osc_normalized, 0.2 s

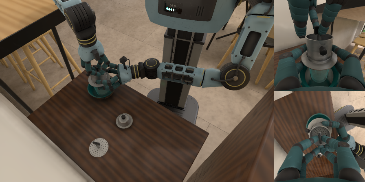R 368 -258 159, 0 0 -100, -84 55 0, 4, tips 19 -8 131, 19 12 131, -19 9 130, -19 -6 130. L 354 -269 94, 48 -87 -6, -88 -48 0, 52, tips 19 34 130, 19 -35 131, -19 -38 131, -19 38 131. Base. Camera 748 77 654, -54 -25 -80, -36 93 -5

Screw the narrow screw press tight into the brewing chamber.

[-0.050, 0.014, 0.004, -0.001, 0.001, 0.679, 0.55, 0.000, -0.084, 0.002, 0.000, 0.068, 0.002, 0.000, 0.068, 0.007, 0.000, -0.077, 0.008, 0.000, 0.000, 0.000, 0.000, 0.000, 0.000, 0.33, 0.000, 0.000, 0.000, 0.000, 0.000, 0.000, 0.000, 0.000, 0.000, 0.000, 0.000, 0.000, 0.000, 0.000, 0.000]
